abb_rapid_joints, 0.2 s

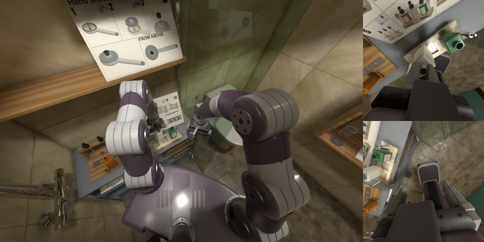R joints -40 25 10 109 0 37 40, 346 55 354, 0 0 -100, 0 -100 0, 94. L joints 26 18 58 81 -2 23 -17, 376 347 215, 0 2 -100, 12 -99 -2, 22. Torso joints 915. Base. Camera 11 27 960, 54 20 -82, 35 -94 0
T_ROB_R: MoveAbsJ [-40.4,24.6,9.8,108.8,-0.1,36.9,40.5], vmax, fine, tool0;
T_ROB_R: g_MoveTo 94.0;
T_ROB_L: MoveAbsJ [26.0,18.0,57.6,81.1,-2.1,22.7,-17.3], vmax, fine, tool0;
T_ROB_L: g_MoveTo 22.1;
Set_torso [914.6];
Set_base [0.0,0.0,0.0];

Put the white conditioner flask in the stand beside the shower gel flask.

T_ROB_R: MoveAbsJ [-40.6,24.7,9.8,108.7,-0.1,36.9,40.7], vmax, fine, tool0;
T_ROB_L: MoveAbsJ [21.9,20.5,58.3,79.9,0.2,20.6,-21.5], vmax, fine, tool0;
T_ROB_L: g_MoveTo 12.1;
